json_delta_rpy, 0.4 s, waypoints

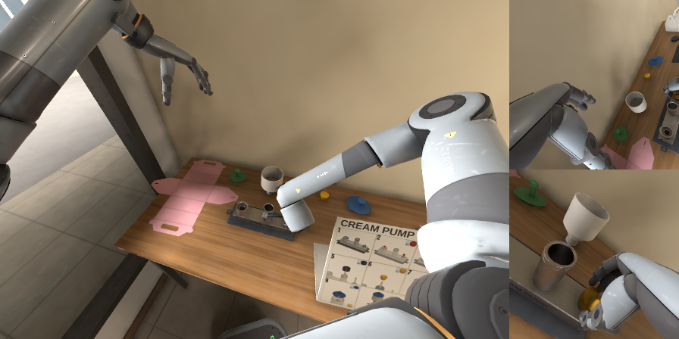R 450 -232 894, 2 0 -100, 86 -50 1, 42, tips 17 17 123, 26 76 124, 6 76 124, -13 40 66. L 632 46 1335, 0 -1 -100, -48 88 0, 96, tips 17 13 122, 29 -106 123, 6 -107 125, -18 -107 121. Base. Camera 130 -20 1503, 71 -17 -69, -23 -97 0

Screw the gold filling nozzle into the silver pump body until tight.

{"right": {"position": {"x": 0.3, "y": 0.0, "z": -0.2}, "rotation": {"roll": 0.0, "pitch": 0.0, "yaw": -0.5}, "grip": 0.38, "thumb": {"thumb_x": 0.0, "thumb_y": 5.0, "thumb_z": 0.0}, "index": {"index_x": -0.5, "index_y": -5.0, "index_z": 0.0}, "middle": {"middle_x": 0.0, "middle_y": -5.0, "middle_z": 0.0}, "ring": {"ring_x": -0.1, "ring_y": 0.0, "ring_z": 0.1}}, "left": {"position": {"x": 0.6, "y": 0.8, "z": -0.4}}}
